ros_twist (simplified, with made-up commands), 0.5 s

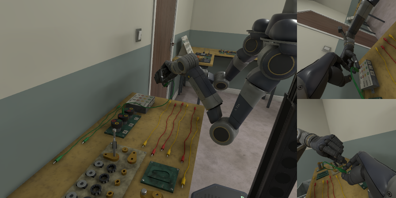R 496 -41 995, -35 82 -46, 70 55 46, 1, tips 16 34 124, 17 55 126, 7 46 62, -10 43 56, -22 42 51. L 494 -21 1027, 58 -19 -79, -14 93 -33, 8, tips 15 -30 125, 16 -64 126, 7 -44 74, -10 -40 66, -22 -39 59. Base. Camera 268 914 1333, 28 -87 -40, -94 -33 6

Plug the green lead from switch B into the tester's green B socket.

right_twist: {linear: {x: 0.000, y: 0.000, z: 0.000}, angular: {x: 0.00, y: 0.00, z: 0.00}}
right_gripper: {position: 0.000}
right_thumb: {thumb_x: 0.000, thumb_y: 0.000, thumb_z: 0.000}
right_index: {index_x: 0.000, index_y: 0.000, index_z: 0.000}
right_middle: {middle_x: 0.000, middle_y: 0.000, middle_z: 0.000}
right_ring: {ring_x: 0.000, ring_y: 0.000, ring_z: 0.000}
right_little: {little_x: 0.000, little_y: 0.000, little_z: 0.000}
left_twist: {linear: {x: -0.039, y: -0.015, z: -0.026}, angular: {x: -0.02, y: -0.03, z: 0.00}}
left_gripper: {position: 0.009}
left_thumb: {thumb_x: 0.000, thumb_y: 0.000, thumb_z: 0.000}
left_index: {index_x: 0.000, index_y: 0.000, index_z: 0.000}
left_middle: {middle_x: 0.000, middle_y: 0.000, middle_z: 0.000}
left_ring: {ring_x: 0.000, ring_y: 0.000, ring_z: 0.000}
left_little: {little_x: 0.000, little_y: 0.000, little_z: 0.000}
cmd_vel: {linear: {x: 0.000, y: 0.000}, angular: {z: 0.000}}
